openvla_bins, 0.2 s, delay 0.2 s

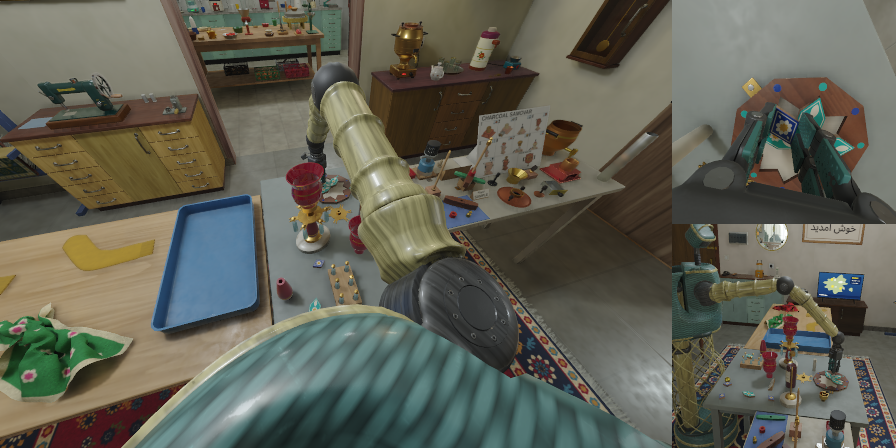R -91 -231 1182, 0 66 76, 62 -59 51, 32. Base. Head -48 49. Camera 816, 0 -65 -76

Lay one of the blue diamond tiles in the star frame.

128 129 129 128 128 128 51 128 128 128 128 128
